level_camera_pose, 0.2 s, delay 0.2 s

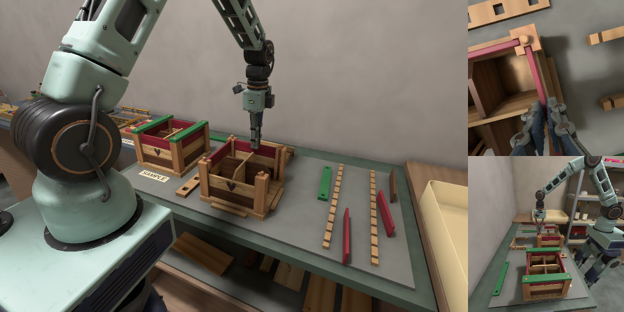R 71 342 726, 1 100 2, 44 -2 90, 6. Base. Camera 496, 0 48 88, 100 1 0
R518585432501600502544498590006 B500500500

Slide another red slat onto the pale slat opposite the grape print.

R518585432500600502544499590017
